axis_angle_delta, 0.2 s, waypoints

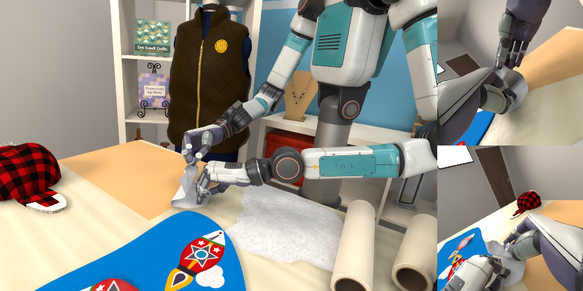R 446 131 869, 19 84 -51, 98 -18 6, 0, tips 15 46 121, 21 53 121, 3 50 124, -13 48 120, -28 50 106. L 422 168 792, 49 -14 -86, -83 24 -51, 0, tips 15 -50 120, 22 -54 121, 5 -48 122, -12 -48 120, -28 -50 106. Camera 481 741 1122, -15 -93 -32, -99 14 6

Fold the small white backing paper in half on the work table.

right position: -0.3 -0.1 0.8; rotation: 0.12 -0.99 0.00 0.7; thumb: 0.9 4.0 -3.1; index: -0.2 -2.4 -1.2; middle: 0.3 -1.6 -0.9; ring: 0.0 0.1 0.0; little: 0.0 0.0 0.0
left position: 0.0 0.0 -0.3; rotation: 0.00 1.00 0.02 0.3; thumb: 0.8 -3.6 -2.7; index: -0.2 2.4 -1.1; middle: 0.0 1.2 -0.7; ring: 0.0 0.0 0.0; little: 0.0 0.0 0.0
